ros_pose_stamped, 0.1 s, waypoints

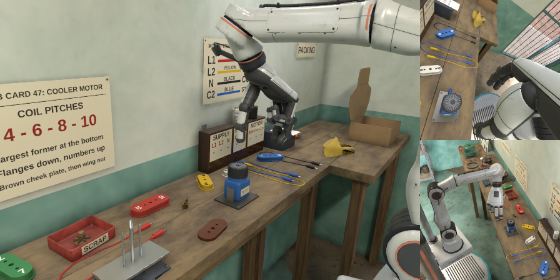R 412 -199 211, 9 9 -99, -68 -72 -13, 100, tips 21 6 177, 34 127 178, 9 127 178, -14 57 93, -31 55 85. Camera 267 637 448, 31 -91 -29, -94 -33 2
pose: {position: {x: 0.4118, y: -0.1990, z: 0.2115}, orientation: {x: -0.927, y: 0.369, z: -0.025, w: 0.060}}
gripper: {position: 0.0997}
thumb: {thumb_x: 0.0213, thumb_y: 0.0059, thumb_z: 0.1766}
index: {index_x: 0.0338, index_y: 0.1266, index_z: 0.1782}
middle: {middle_x: 0.0093, middle_y: 0.1273, middle_z: 0.1779}
ring: {ring_x: -0.0138, ring_y: 0.0572, ring_z: 0.0935}
little: {little_x: -0.0305, little_y: 0.0554, little_z: 0.0845}

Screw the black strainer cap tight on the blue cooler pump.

finished: true
